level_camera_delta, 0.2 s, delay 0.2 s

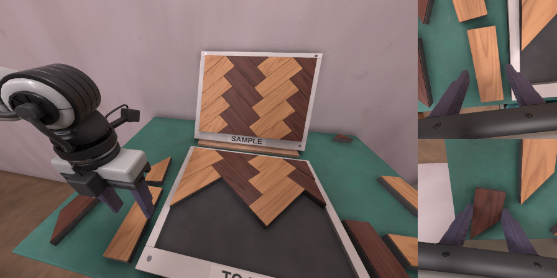R 496 342 -12, 0 100 0, 35 0 94, 53. L -173 316 158, 0 100 0, 99 0 -15, 69. Base. Camera 375, 0 60 80, 100 0 0

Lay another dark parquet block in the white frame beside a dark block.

R494467500500501500490 L500500500 B500500500
